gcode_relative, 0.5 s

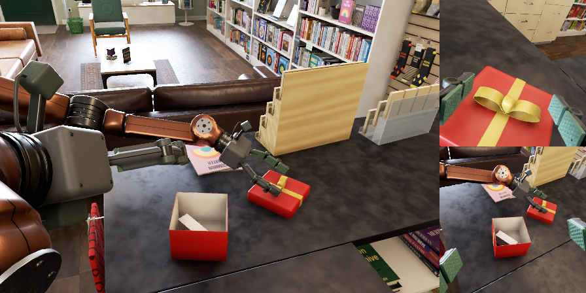R 492 -288 374, 48 69 -54, 87 -34 35, 138. L 896 -7 64, 71 -56 -42, -61 -79 1, 105. Camera 491 -662 632, 27 81 -52, 95 -30 3

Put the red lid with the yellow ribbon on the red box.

T2 G91 G1 X0.2 Y-0.4 Z-7.1 A0.4 B-0.1 C-0.1 S104.6
